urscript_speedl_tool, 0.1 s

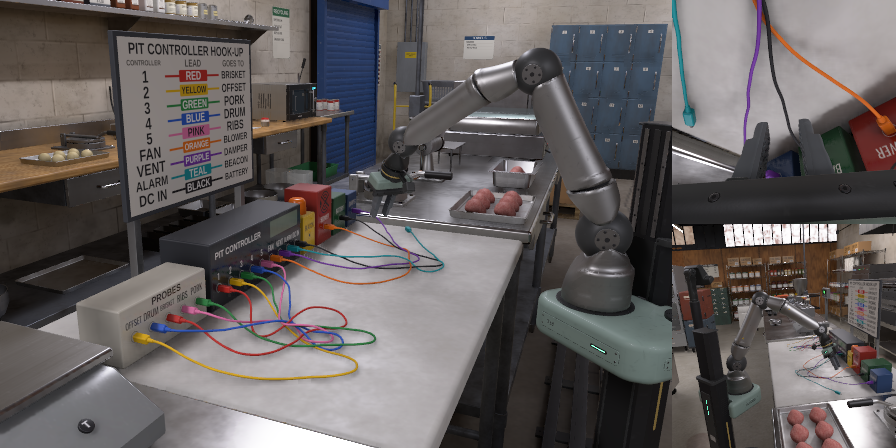R 124 392 1586, -21 90 37, -88 -1 -48, 27. Camera 478, 0 26 97, 100 -1 0

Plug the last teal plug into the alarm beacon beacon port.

speedl(in_tool([-0.075, -0.217, 0.050, 0.21, -0.01, 0.49]), a=5)
rq_move(193)
